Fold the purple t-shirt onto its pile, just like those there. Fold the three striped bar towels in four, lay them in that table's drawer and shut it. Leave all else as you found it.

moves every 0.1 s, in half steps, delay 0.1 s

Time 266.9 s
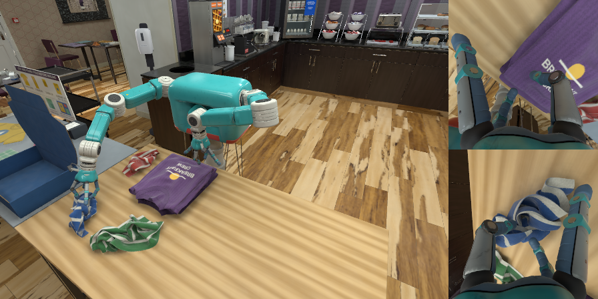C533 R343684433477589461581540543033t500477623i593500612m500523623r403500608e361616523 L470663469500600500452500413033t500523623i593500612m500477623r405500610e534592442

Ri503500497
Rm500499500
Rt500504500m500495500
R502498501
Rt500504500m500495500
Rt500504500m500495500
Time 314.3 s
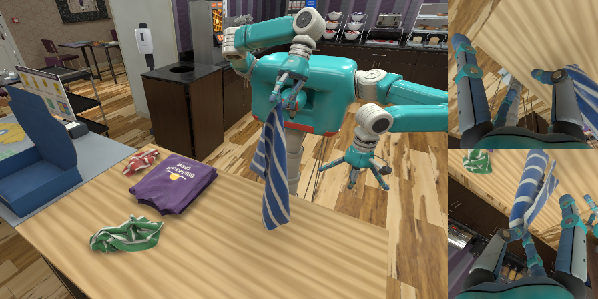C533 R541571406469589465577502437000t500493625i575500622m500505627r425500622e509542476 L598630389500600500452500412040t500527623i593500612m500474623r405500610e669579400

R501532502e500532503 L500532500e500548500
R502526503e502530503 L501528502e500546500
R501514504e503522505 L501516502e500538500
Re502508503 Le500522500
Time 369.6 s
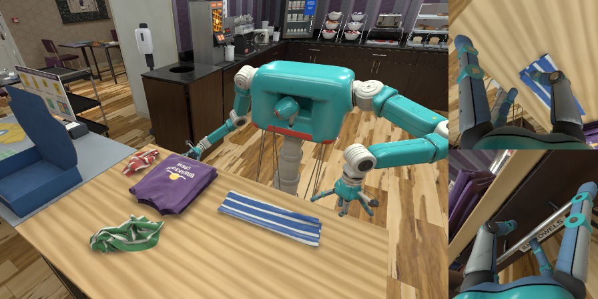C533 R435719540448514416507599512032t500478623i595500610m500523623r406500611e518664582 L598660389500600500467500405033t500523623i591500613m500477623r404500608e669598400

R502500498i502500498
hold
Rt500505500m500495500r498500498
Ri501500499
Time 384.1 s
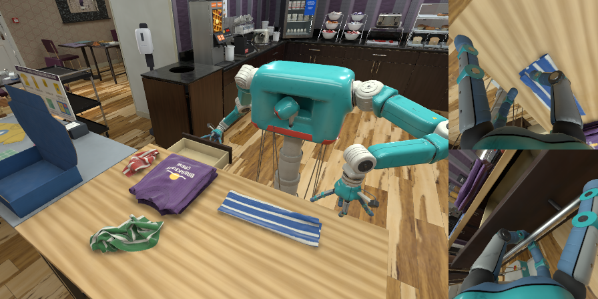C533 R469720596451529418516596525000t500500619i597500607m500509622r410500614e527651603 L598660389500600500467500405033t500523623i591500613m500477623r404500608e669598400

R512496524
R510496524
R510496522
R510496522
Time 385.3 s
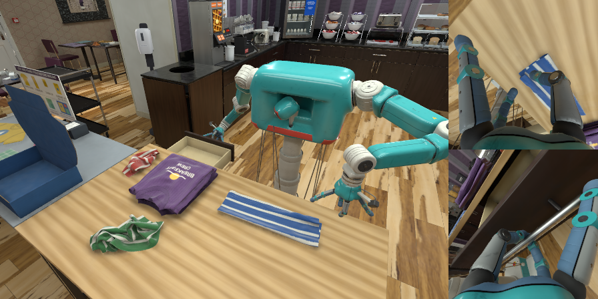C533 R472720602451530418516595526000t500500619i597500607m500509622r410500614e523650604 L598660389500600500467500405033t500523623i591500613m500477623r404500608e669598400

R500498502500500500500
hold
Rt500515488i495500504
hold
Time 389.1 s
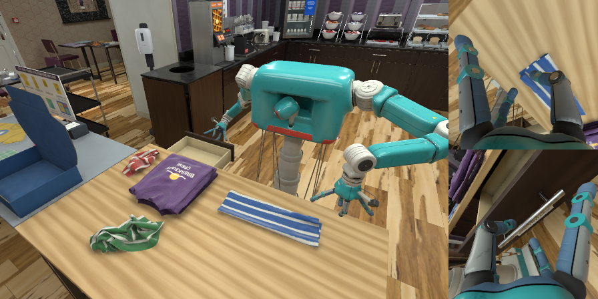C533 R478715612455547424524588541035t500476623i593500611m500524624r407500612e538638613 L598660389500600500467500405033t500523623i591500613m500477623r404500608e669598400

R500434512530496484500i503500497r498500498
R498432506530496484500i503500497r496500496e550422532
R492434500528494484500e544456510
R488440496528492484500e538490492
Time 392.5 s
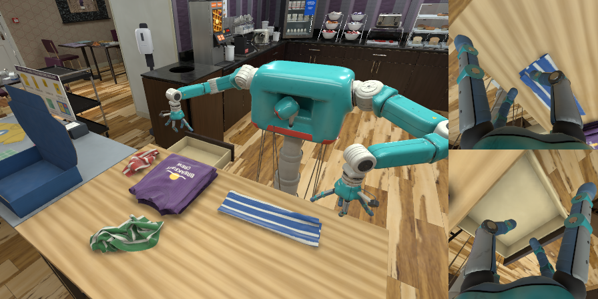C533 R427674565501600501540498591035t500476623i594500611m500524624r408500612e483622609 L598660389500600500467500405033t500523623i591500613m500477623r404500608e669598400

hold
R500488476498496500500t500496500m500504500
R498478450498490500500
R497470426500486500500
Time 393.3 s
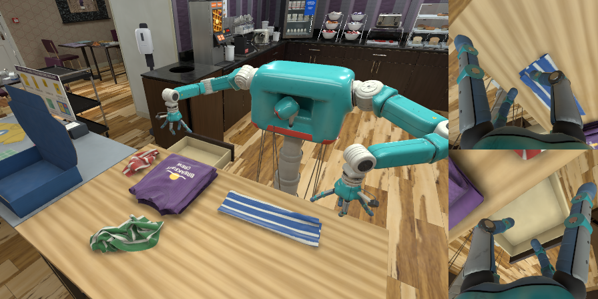C533 R427666543501600501527499596043t500472623i594500611m500528624r408500612e469617599 L598660389500600500467500405033t500523623i591500613m500477623r404500608e669598400

R513472412500484500500
R519474414498482500500
R521478416498482500500e460484446
R525482418498482500500e462476448
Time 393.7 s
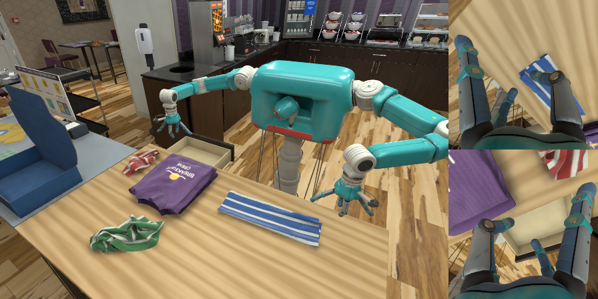C533 R430661524500600500514500599043t500472623i594500611m500528624r408500612e460614587 L598660389500600500467500405033t500523623i591500613m500477623r404500608e669598400

R527486420498482500500
R531490420498480500500
R537492418498480500500e473508434
R541492418500480500500e473500430
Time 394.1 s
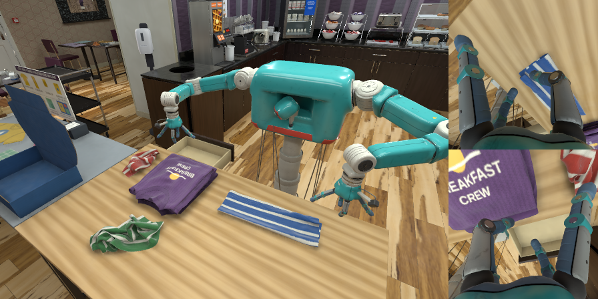C533 R436658506500600500500500600043t500472623i594500611m500528624r408500612e453613574 L598660389500600500467500405033t500523623i591500613m500477623r404500608e669598400

R543492418500478500500e479508426
R547492416498478500500e481504422
R551494416498480500500e485506420
R553494418500480500500e489502418
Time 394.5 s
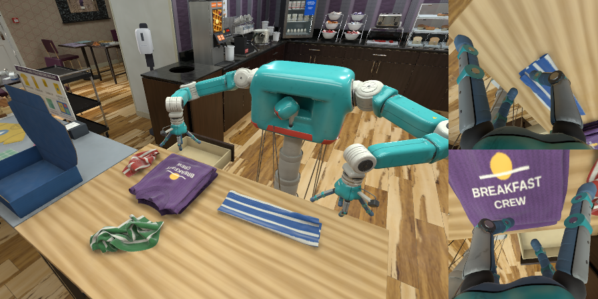C533 R446657488500600500484500599043t500472623i594500611m500528624r408500612e448614557 L598660389500600500467500405033t500523623i591500613m500477623r404500608e669598400

R557494419500480500500e493502418
R559494423498480498500e497496418
R563496429498478498500e503502422
R565494433498478500500e505496424
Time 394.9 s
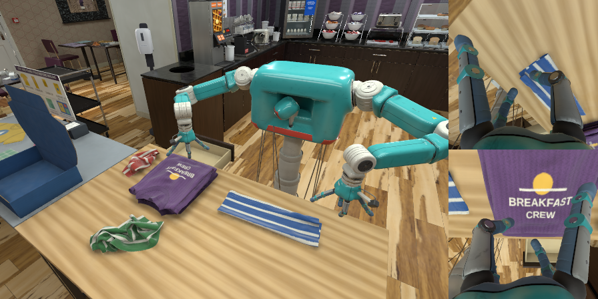C533 R458657470500600500469500595043t500472623i594500611m500528624r408500612e448614539 L598660389500600500467500405033t500523623i591500613m500477623r404500608e669598400

R569496439500480500500e507492426
R570496445500480500500
R574498447500480500500
R576502449498480500500e523502430
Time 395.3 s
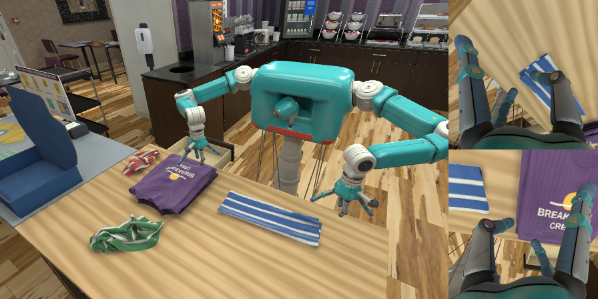C533 R473657457500600500454500589043t500472623i594500611m500528624r408500612e451614523 L598660389500600500467500405033t500523623i591500613m500477623r404500608e669598400

R578504449498480500500e523492430
R580508449500480500500
R582510449500480498500
R582512449500480500500
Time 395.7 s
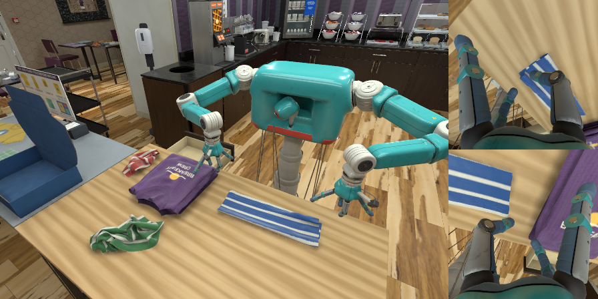C533 R490658446500600500441500581043t500472623i594500611m500528624r408500612e458614507 L598660389500600500467500405033t500523623i591500613m500477623r404500608e669598400

R582516451500480500500
R582518451498480500500
R580520451498480500500
R580522455500480500500
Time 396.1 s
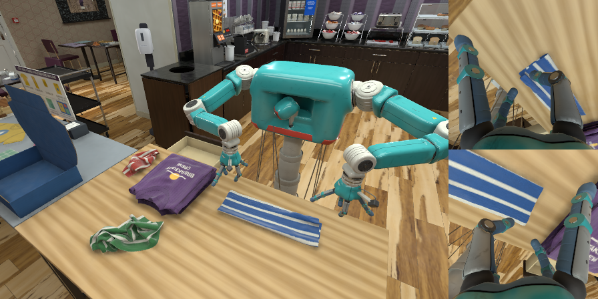C533 R508663434500600500430500571043t500472623i594500611m500528624r408500612e469616493 L598660389500600500467500405033t500523623i591500613m500477623r404500608e669598400

R578522457500480500500
R576524459498480498500
R572528461498480498500
R568536463500480500500
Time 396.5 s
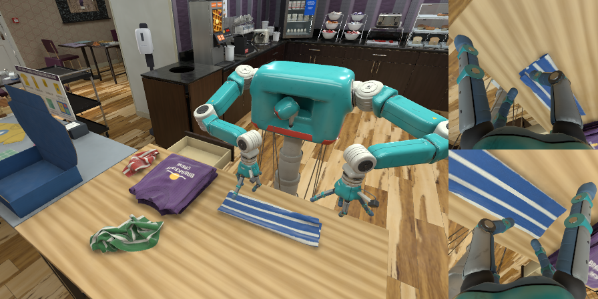C533 R524668425501600500420500559043t500472623i594500611m500528624r408500612e483617482 L598660389500600500467500405033t500523623i591500613m500477623r404500608e669598400

R566544467500482500500
R558548471498486500500
R548550476498488500500
R536544482498490500500
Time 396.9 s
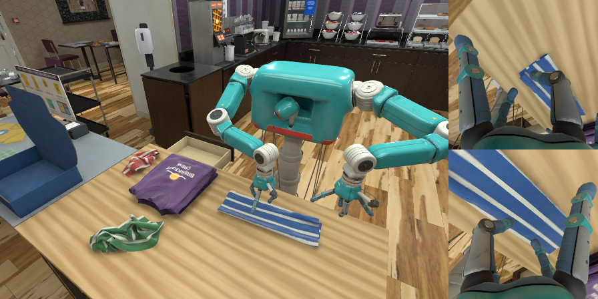C533 R537679418500600500413500549043t500472623i594500611m500528624r408500612e497620476 L598660389500600500467500405033t500523623i591500613m500477623r404500608e669598400

R526532488500494500500
R514514496
hold
R500496500498500500500
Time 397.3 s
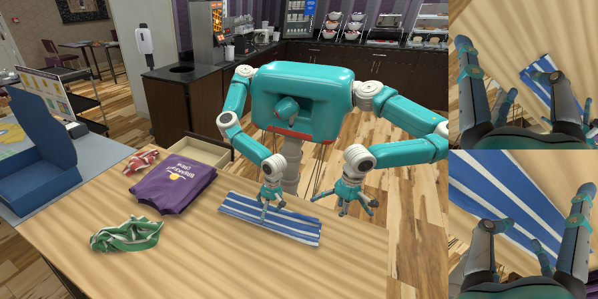C533 R542685415500600501411500545043t500472623i594500611m500528624r408500612e502621475 L598660389500600500467500405033t500523623i591500613m500477623r404500608e669598400

hold
R500498502 E502500
E517501
E544502
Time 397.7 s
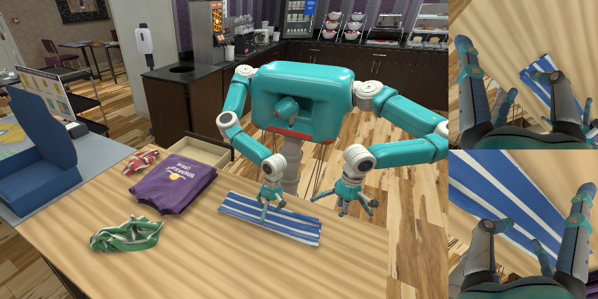C533 R542685415500600500411500545043t500472623i594500611m500528624r408500612e502621475 L598660389500600500467500405033t500523623i591500613m500477623r404500608e669598400

E578504
E609505
E630507
E640507
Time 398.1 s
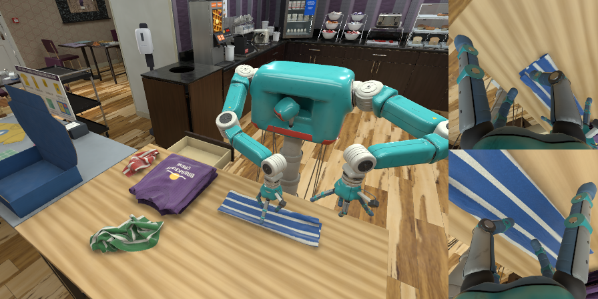C533 R542685415500600500411500545043t500472623i594500611m500528624r408500612e502621475 L598660389500600500467500405033t500523623i591500613m500477623r404500608e669598400

E636507
E619506
E590504
E554503
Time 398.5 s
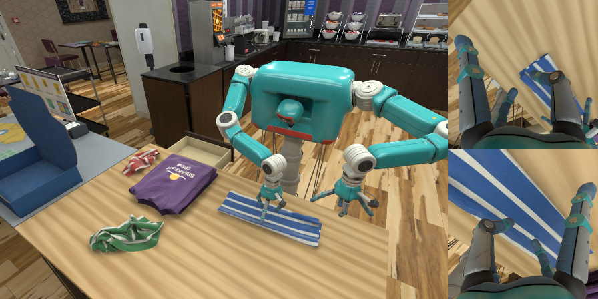C533 R542685415500600500411500545043t500472623i594500611m500528624r408500612e502621475 L598660389500600500467500405033t500523623i591500613m500477623r404500608e669598400

hold
hold
hold
hold
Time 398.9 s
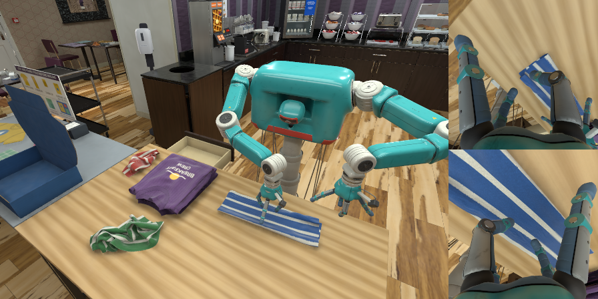C533 R542685415500600500411500545043t500472623i594500611m500528624r408500612e502621475 L598660389500600500467500405033t500523623i591500613m500477623r404500608e669598400

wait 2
R501506502
R501516502
R502526503
R502530503
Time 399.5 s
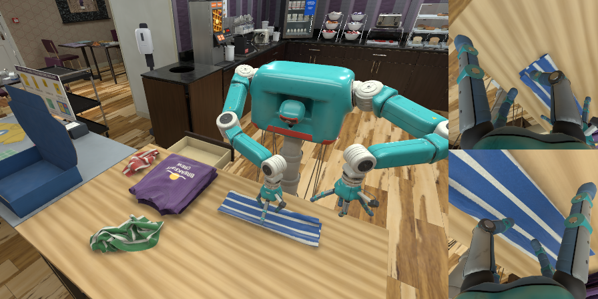C533 R542687415500600500411500545043t500472623i594500611m500528624r408500612e503623475 L598660389500600500467500405033t500523623i591500613m500477623r404500608e669598400

R502530503
R502526503e513518506
R502518503
R501512502
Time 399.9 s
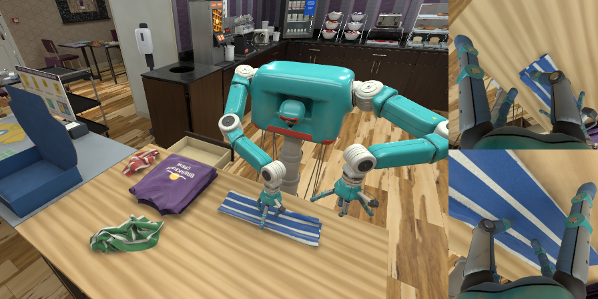C533 R542694415500600500411500545043t500472623i594500611m500528624r408500612e505626476 L598660389500600500467500405033t500523623i591500613m500477623r404500608e669598400

R501506502
hold
hold
hold
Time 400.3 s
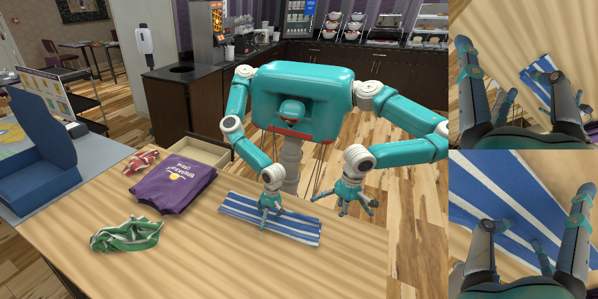C533 R542695416500600500411500545043t500472623i594500611m500528624r408500612e506626476 L598660389500600500467500405033t500523623i591500613m500477623r404500608e669598400

hold
hold
R500496500
hold
R501496502
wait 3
R501500502
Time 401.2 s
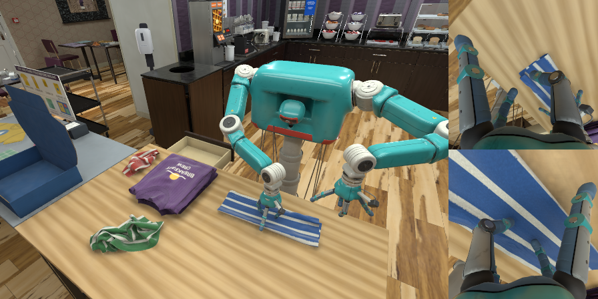C533 R542695416500600500411500545043t500472623i594500611m500528624r408500612e506626476 L598660389500600500467500405033t500523623i591500613m500477623r404500608e669598400

R501502502
R501504502
R501504502
R501502502
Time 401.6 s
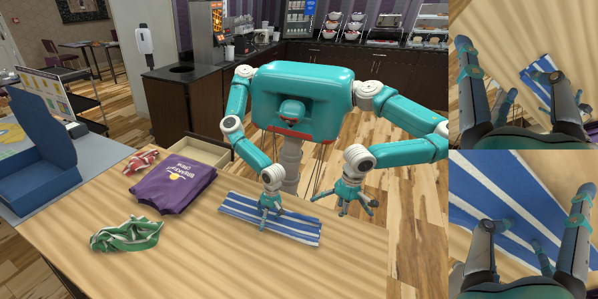C533 R542696416500600500411500545043t500472623i594500611m500528624r408500612e506627477 L598660389500600500467500405033t500523623i591500613m500477623r404500608e669598400

R501502502
R501504502
hold
hold
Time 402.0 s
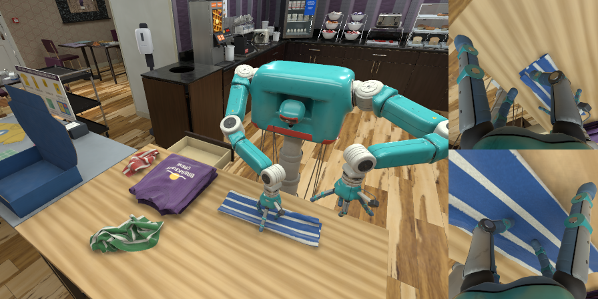C533 R542697416500600500411500545043t500472623i594500611m500528623r408500612e507627476 L598660389500600500467500405033t500523623i591500613m500477623r404500608e669598400

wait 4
Rt500508502m500494501
Rt500509502
Rt500511501m500494501
Rt500514498m500493501
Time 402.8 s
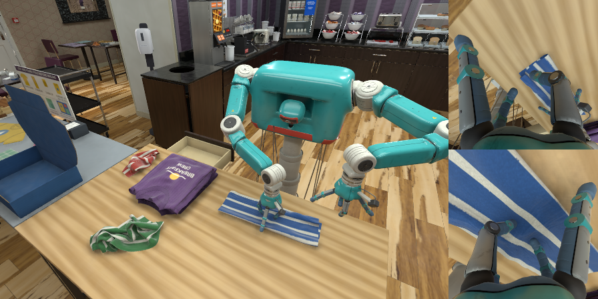C533 R543697415501600499411501545031t500480625i594500611m500524624r408500612e507627476 L598660389500600500467500405033t500523623i591500613m500477623r404500608e669598400

Rt500516496m500493500
Rt500516495m500492499
Rm500491499
Rm500491499
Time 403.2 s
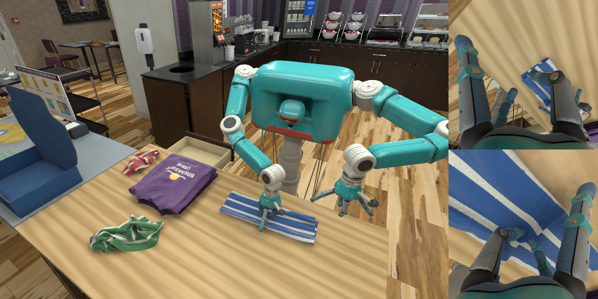C533 R542697416500600500411500545005t500498621i594500611m500516623r408500612e507627476 L598660389500600500467500405033t500523623i591500613m500477623r404500608e669598400

Rm500491498
Rm500490497
Rm500490496
Rm500490496
Rm500489496
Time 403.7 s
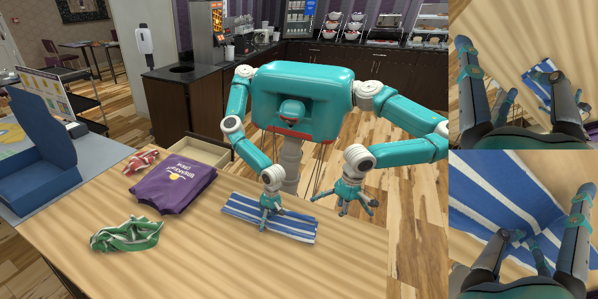C533 R542697416500600500411500545001t500497621i594500611m500511623r408500612e507627476 L598660389500600500467500405033t500523623i591500613m500477623r404500608e669598400

hold
Rm500489495
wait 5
R501494502
R501482502
R500468500
R500458500
